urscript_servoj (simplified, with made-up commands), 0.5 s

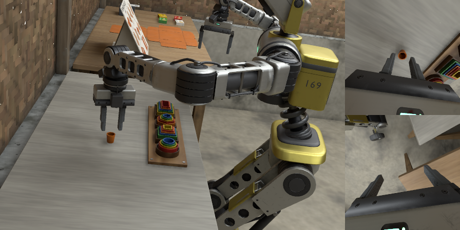R joints 123 96 -101 127 -79 110 -56, 279 -390 171, 0 0 -100, 100 -1 0, 110. L joints 90 53 -95 91 -90 85 -21, 483 283 53, 0 0 -100, -86 -50 0, 38. Torso joints 333. Base. Camera 158 1306 581, 13 -91 -40, -97 -21 14
right: servoj([2.1548, 1.6747, -1.7576, 2.2117, -1.3773, 1.9211, -0.9861])
right: rq_move(0)
left: servoj([1.5709, 0.9177, -1.6536, 1.5909, -1.5691, 1.4894, -0.3696])
left: rq_move(166)
set_torso([0.333])
set_base([0.000, 0.000, 0.0000])

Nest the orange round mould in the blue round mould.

left: servoj([1.5358, 0.9144, -1.6637, 1.5854, -1.5913, 1.4508, -0.3693])
